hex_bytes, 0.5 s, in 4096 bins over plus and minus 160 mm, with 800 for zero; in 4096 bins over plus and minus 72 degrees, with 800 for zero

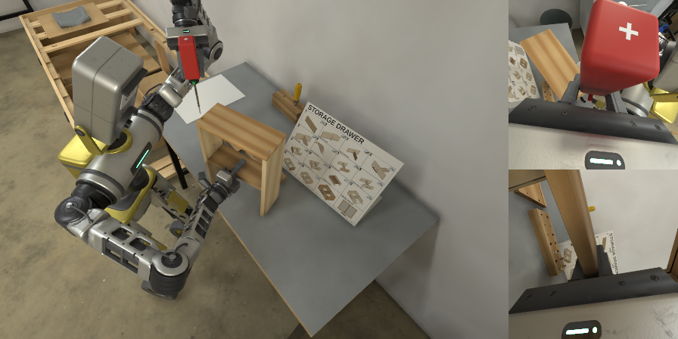R -44 826 639, 55 0 83, 0 -100 0, 15. L -175 483 698, 10 72 -69, -99 -1 -16, 42. Base. Camera 1001, 0 80 60, 100 0 0

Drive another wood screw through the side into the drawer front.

800800800800800800FFF83C7D1878800800800B6B800800800
